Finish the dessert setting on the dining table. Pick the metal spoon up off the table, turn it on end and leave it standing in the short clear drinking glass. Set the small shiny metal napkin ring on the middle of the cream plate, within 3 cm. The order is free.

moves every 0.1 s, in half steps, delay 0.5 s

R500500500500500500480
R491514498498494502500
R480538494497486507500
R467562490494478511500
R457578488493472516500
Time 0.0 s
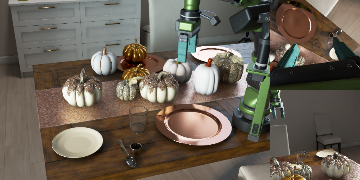C527 R549602516500600500455500411094e617568548

R452586485493470518500
R452590485493468518500
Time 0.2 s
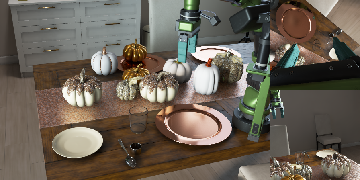C527 R549603516500600500455500411094e617568548

R450592486494466520500
R450592486496466521500
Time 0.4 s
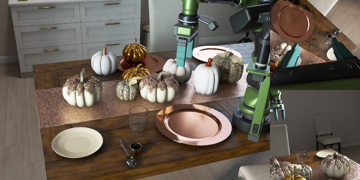C527 R546608516497600499461497408080e617568548

R450590486498468521500
R450590486498468521500
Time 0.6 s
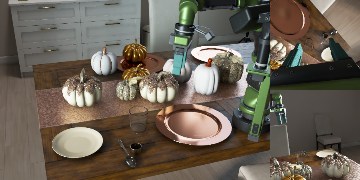C527 R541617514491600495472493404074e617567549

R450590486499468523500
R450590486501468522500
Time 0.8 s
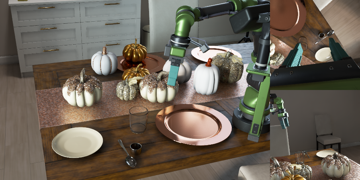C527 R536627513486599491484489402074e616568549

R452592485501468522500
R454592487501468524500
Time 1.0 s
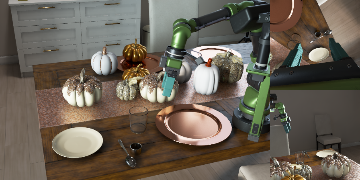C527 R531637511480597488498487401074e614568548

R459590488503470524500
R463588489505472524500
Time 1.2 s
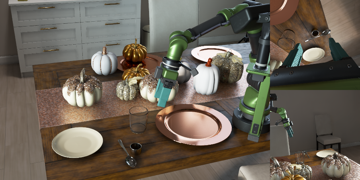C527 R525646509474595485510487401074e610570548

R470576492504476522500
R478556494503482516500
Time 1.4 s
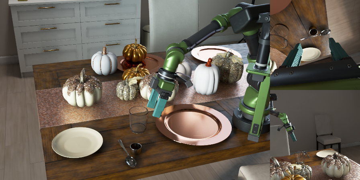C527 R520656508468593481523489403074e605572547

R487532497502488510500
R495512497
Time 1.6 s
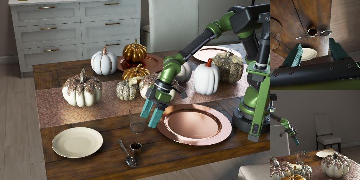C527 R515666506462590478535491407074e599574547

hold
R500500500
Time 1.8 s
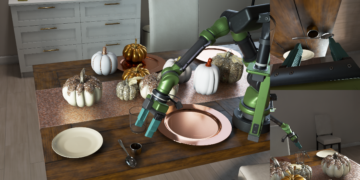C527 R512676505458587475544496410074e593578546

hold
hold
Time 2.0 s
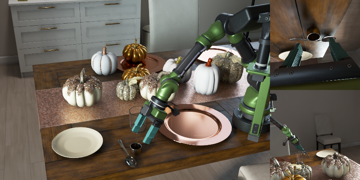C527 R510681505455585474550499413074e589581546

R494514499
R489528496
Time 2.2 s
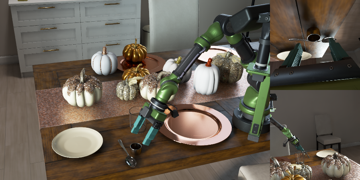C527 R509682504454585473551500414074e588582546

R487536495
R487538495
R487534497
R491524498500500498460
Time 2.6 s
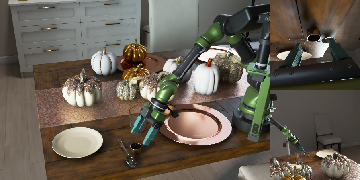C527 R509682504454585473551500414074e588582546

R495512497500500500460
R500506498500500500460
